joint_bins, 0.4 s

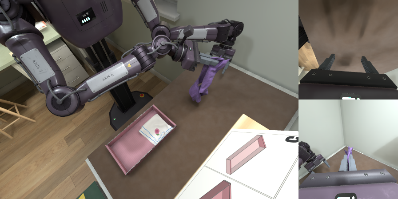R joints 51 12 -80 97 3 -46 54, 537 212 339, 71 61 -35, 66 -75 4, 4. L joints 26 2 45 70 28 -107 32, 479 413 102, 8 -47 -88, 98 18 0, 85. Torso joints 826. Base. Camera 696 -196 736, -46 28 -84, 68 72 -14

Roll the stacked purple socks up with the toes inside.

132 146 104 131 190 161 111 0 128 128 128 128 128 128 128 196 127 128 128 128
